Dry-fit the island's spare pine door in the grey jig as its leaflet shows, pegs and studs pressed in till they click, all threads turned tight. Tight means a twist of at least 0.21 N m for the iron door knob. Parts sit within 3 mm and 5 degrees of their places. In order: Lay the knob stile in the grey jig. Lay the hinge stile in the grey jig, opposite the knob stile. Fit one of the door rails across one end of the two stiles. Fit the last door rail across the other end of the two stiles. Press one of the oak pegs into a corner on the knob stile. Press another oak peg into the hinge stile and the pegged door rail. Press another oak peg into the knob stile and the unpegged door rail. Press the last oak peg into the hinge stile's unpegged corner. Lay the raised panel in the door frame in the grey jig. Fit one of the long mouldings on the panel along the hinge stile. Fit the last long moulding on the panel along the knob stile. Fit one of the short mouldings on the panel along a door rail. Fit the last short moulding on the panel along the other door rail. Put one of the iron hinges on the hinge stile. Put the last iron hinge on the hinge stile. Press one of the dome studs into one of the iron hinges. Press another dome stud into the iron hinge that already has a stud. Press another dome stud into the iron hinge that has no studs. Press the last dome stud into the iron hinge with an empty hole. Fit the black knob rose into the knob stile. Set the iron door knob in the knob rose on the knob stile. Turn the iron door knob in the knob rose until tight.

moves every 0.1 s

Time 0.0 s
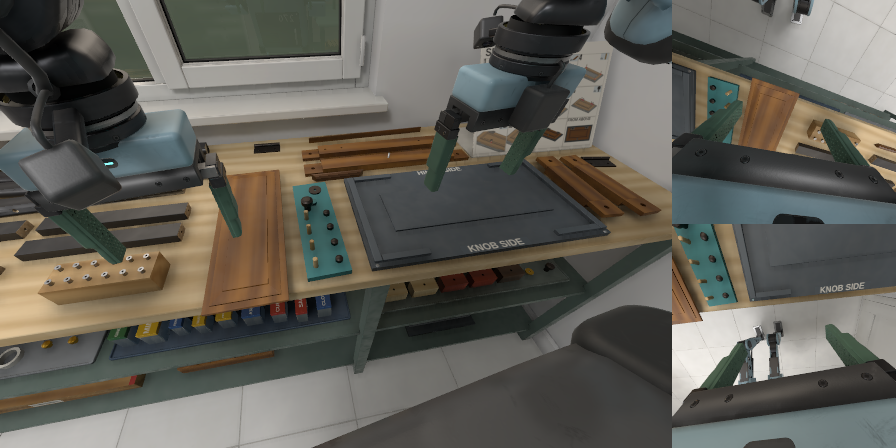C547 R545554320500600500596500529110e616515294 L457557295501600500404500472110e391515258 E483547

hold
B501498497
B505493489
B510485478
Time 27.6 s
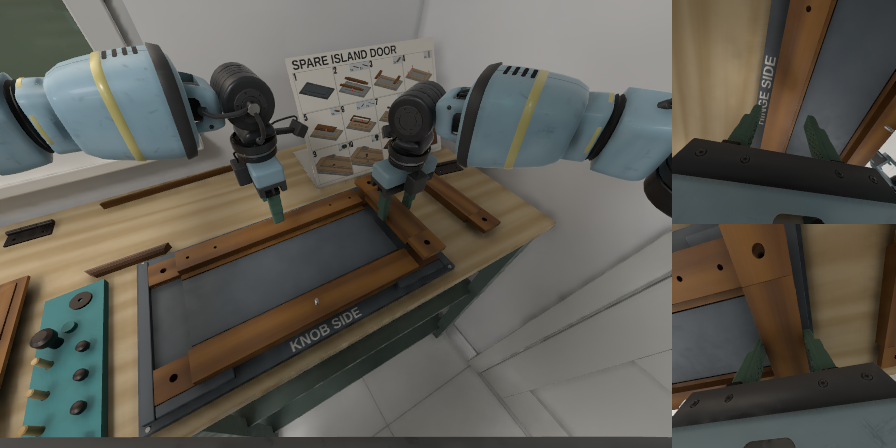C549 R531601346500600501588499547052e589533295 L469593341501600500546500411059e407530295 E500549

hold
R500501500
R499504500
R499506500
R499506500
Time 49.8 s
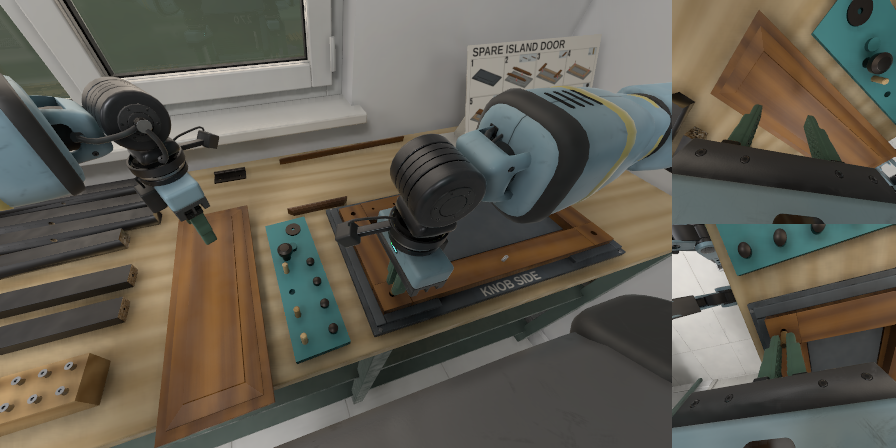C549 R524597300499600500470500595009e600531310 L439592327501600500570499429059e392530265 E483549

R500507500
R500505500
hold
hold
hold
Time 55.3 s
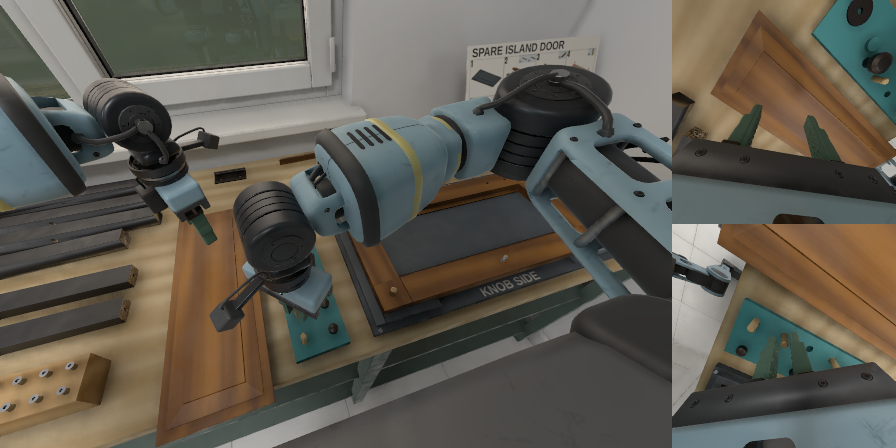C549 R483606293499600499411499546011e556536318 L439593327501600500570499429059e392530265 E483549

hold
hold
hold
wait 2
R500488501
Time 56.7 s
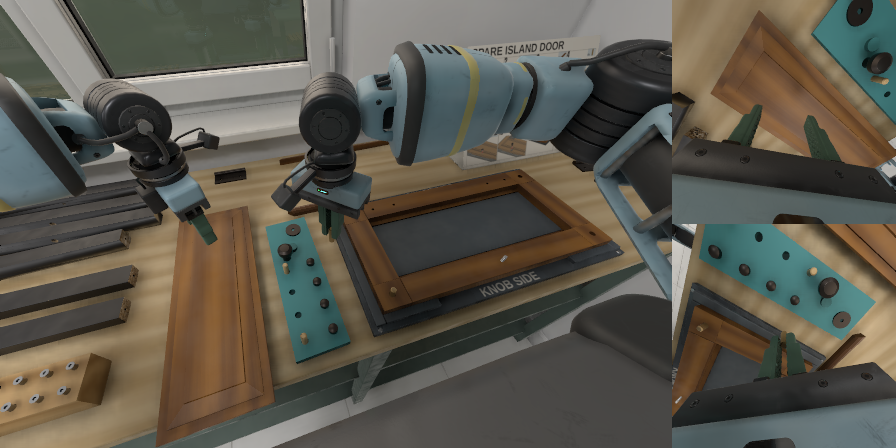C549 R499591327499600499411499546009e575530317 L439593327501600500570499429059e392530265 E483549

R525503553
R521504546
R517506538
R512510528501501499500
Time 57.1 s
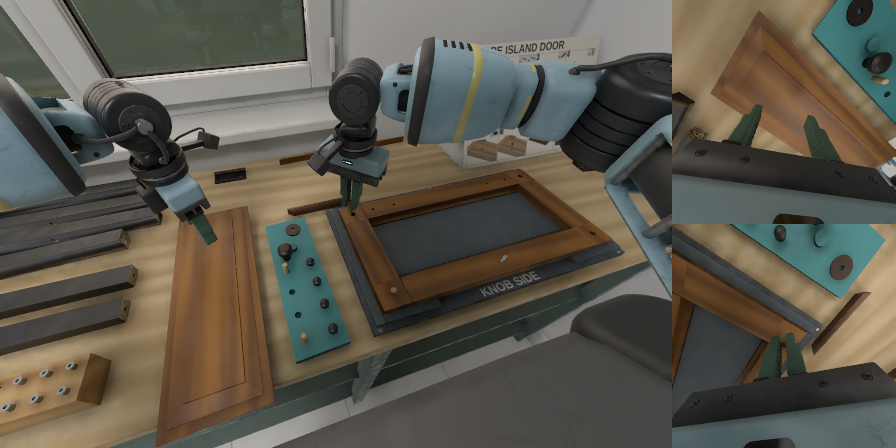C549 R508593345499600500411499546009e580533317 L439593327501600500570499429059e392530265 E483549

R508511518
R504508508501500500500
hold
hold
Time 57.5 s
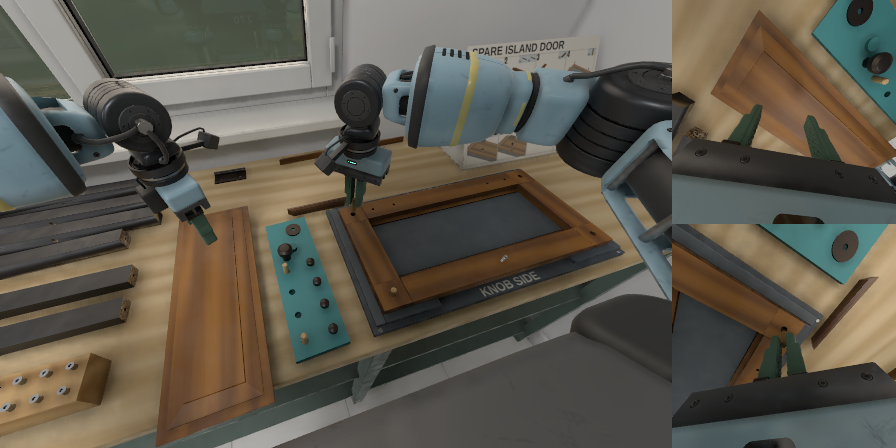C549 R509596348499600501412499547009e580535317 L439593327501600500570499429059e392530265 E483549

hold
hold
R499503500
R499505500
R499506500
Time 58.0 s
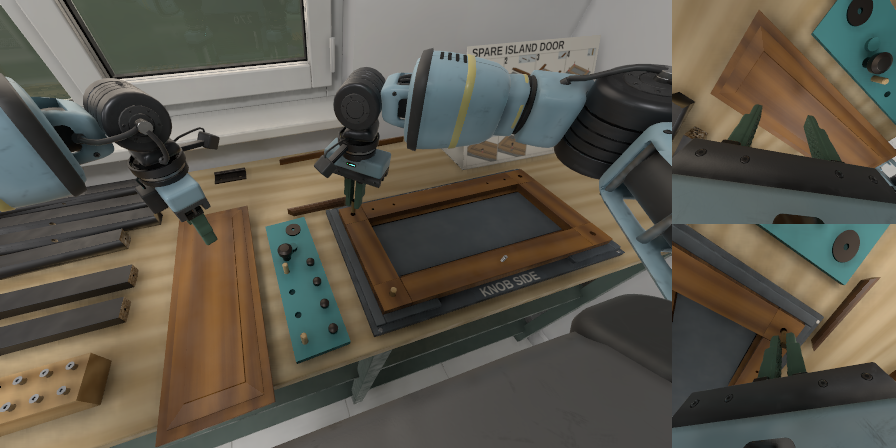C549 R509597348500600501412499547009e580535317 L439593327501600500570499429059e392530265 E483549

R499505500
R500506500
R500507499
hold
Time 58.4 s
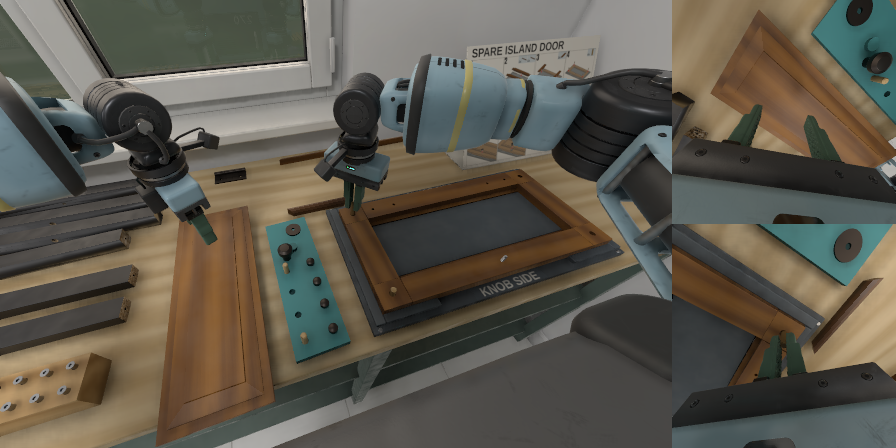C549 R509599348499600501412499547009e580536317 L439593327501600500570499429059e392530265 E483549

hold
hold
hold
R500505500
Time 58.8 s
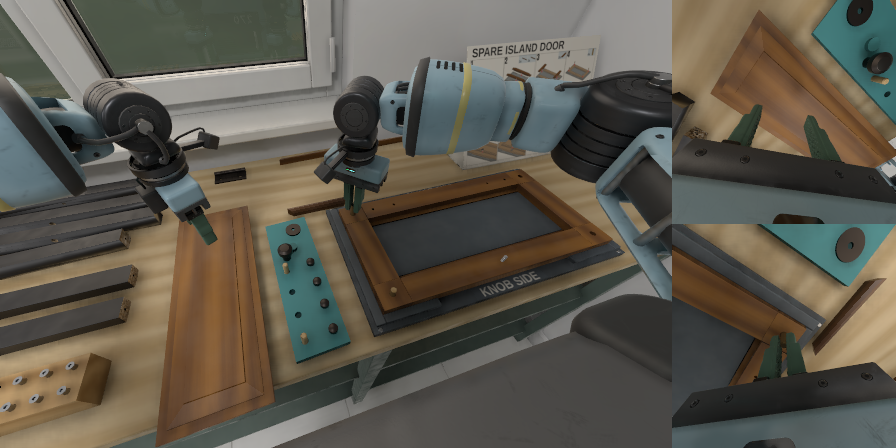C549 R509600348499600501412499547009e580537317 L439593327501600500570499429059e392530265 E483549

R500510501
R500512501
R500511500
R500513500e500503500
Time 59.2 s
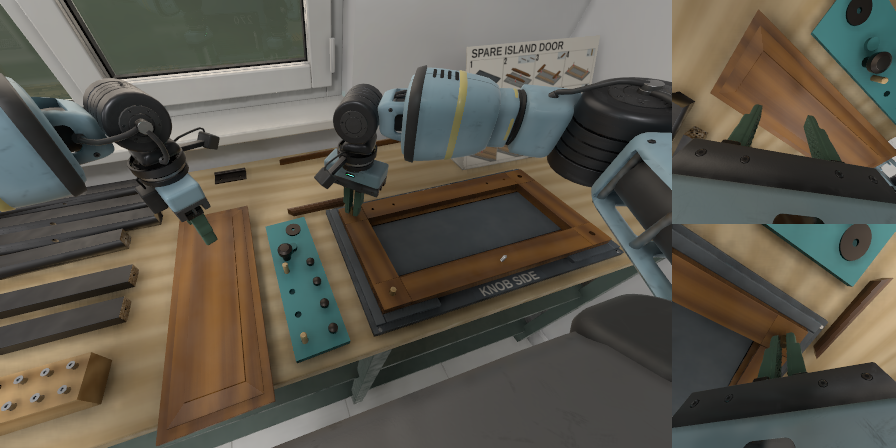C549 R509603349499600501412499547009e580539318 L439593327501600500570499429059e392530265 E483549

R500515500e500504500
Re500503500
R500509500
hold
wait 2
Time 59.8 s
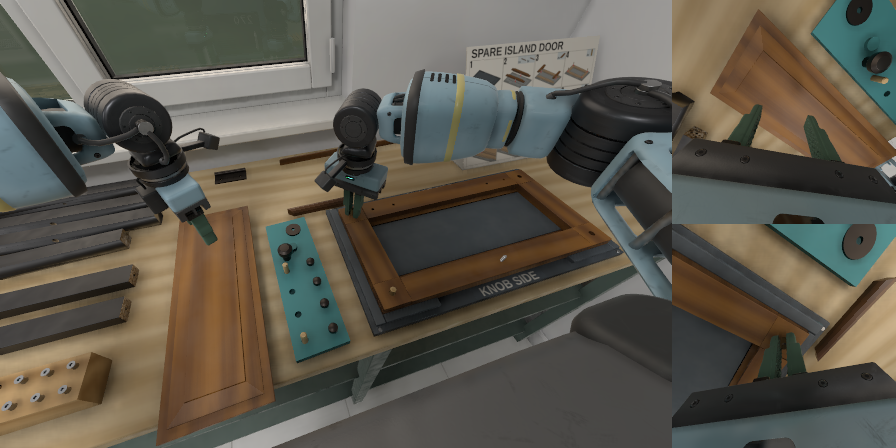C549 R509604349500600501412499547009e580539318 L439593327501600500570499429059e392530265 E483549

R500505500
R500501500
R500500500
R500500500500500500513
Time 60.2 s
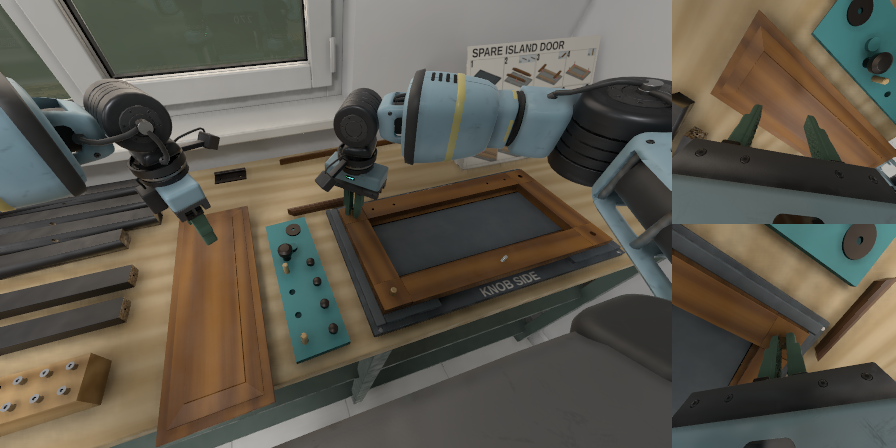C549 R509604348500600501412499547009e580538317 L439593327501600500570499429059e392530265 E483549

hold
hold
hold
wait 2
R499486499 L491498489500496500500
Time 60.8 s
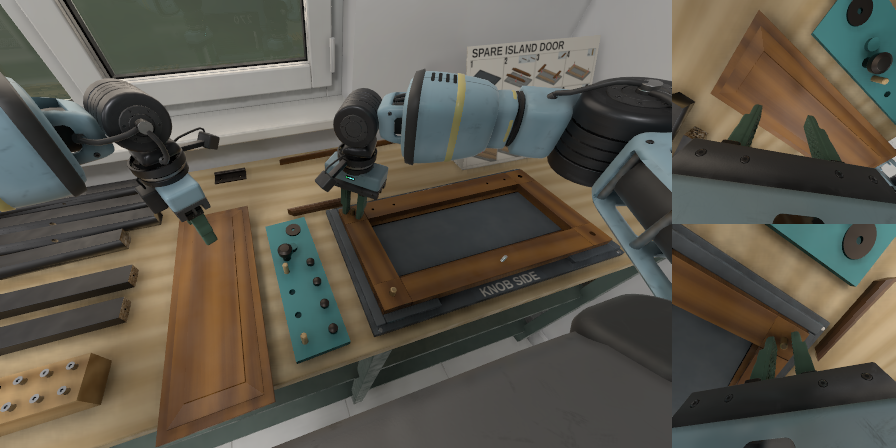C549 R509604348500600501412499547022e580538317 L439593327501600500570499429059e392530265 E483549

R496472497500498500504 L481496477500493500500
R485466485500490500500 L474495470500491501500
R473472471500481500500e484484501 L474498469499490501500
R462481462500474500500e475488502 L479502475499492500500
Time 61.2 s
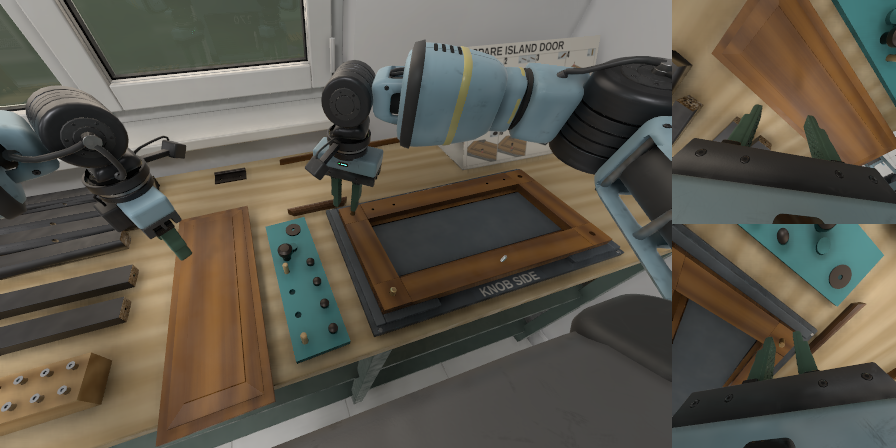C549 R503592342499600501406499534026e577533318 L429591316500600500579500438059e382529255 E483549

R456491456500470500500e469492502 L485506482500495500500
R455500454499470500500 L492506491500497500500
R458504457499472500500 L498502497
R465511464500476500500
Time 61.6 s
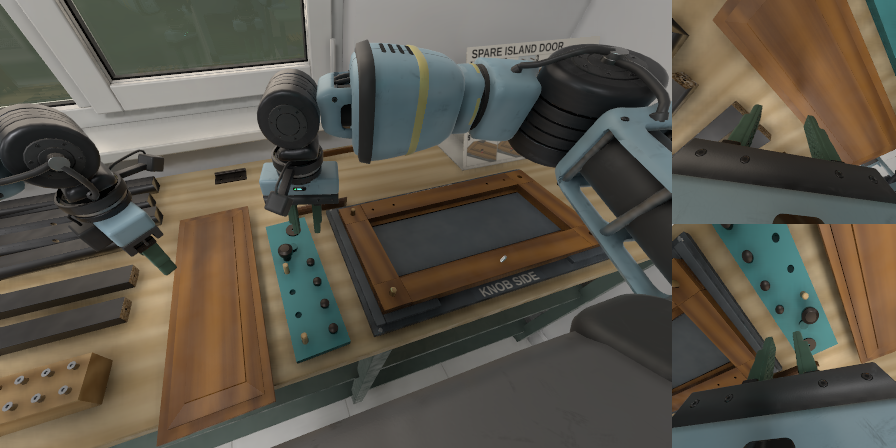C549 R486591326499600500400499496026e562532319 L425593312501600501582500443059e378529250 E483549

R472516472500481500500
R482520482500488500500e482508499
R491520492500494501500e492508500
R498513497
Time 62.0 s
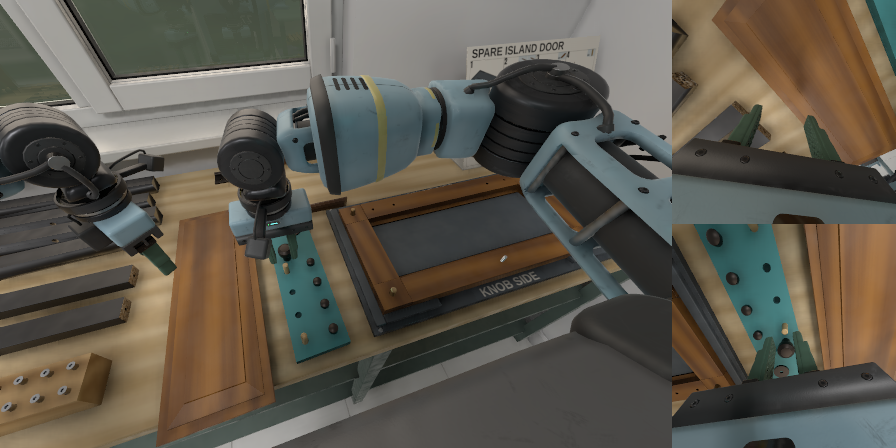C549 R476597315500600500404500472026e553535318 L425593311500600500582500443059e378530250 E483549

hold
R500499500500500500500
hold
hold
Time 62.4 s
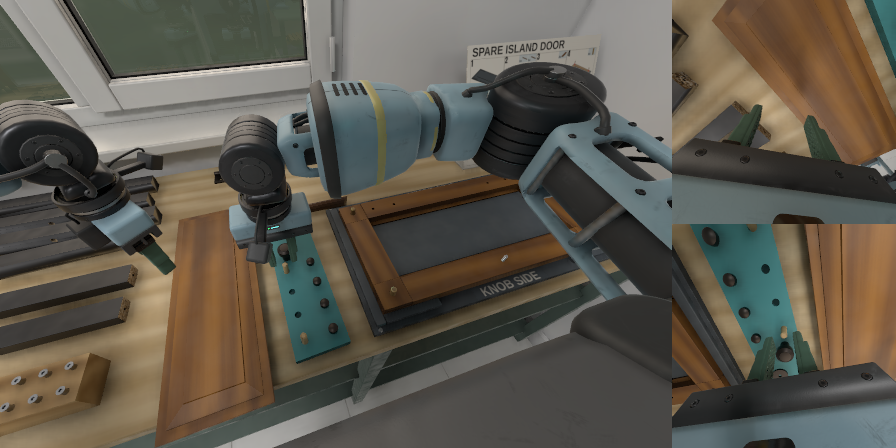C549 R476599314499600500404499471026e553535318 L425592311500600500582500443059e378529250 E483549

hold
R500508501
R500515501500500501500
R500516500
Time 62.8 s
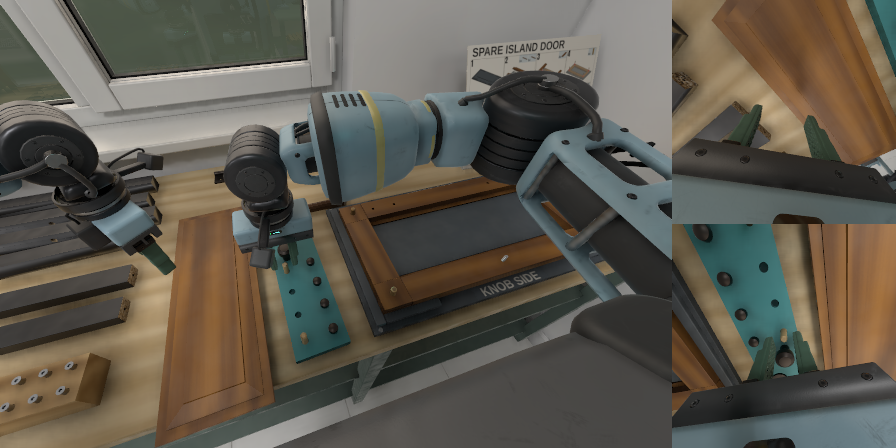C549 R476603315498600500404498471026e553537318 L425592311500600500582500443059e378529250 E483549

R500512500
hold
R500502500
hold
R500500500500500500474
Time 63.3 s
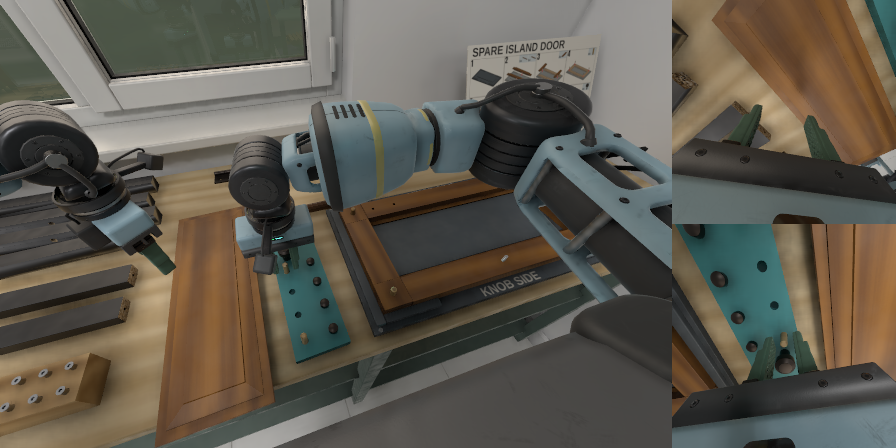C549 R476605314498600500404498471026e553539318 L425592311500600500582500443059e378529250 E483549

hold
hold
hold
hold
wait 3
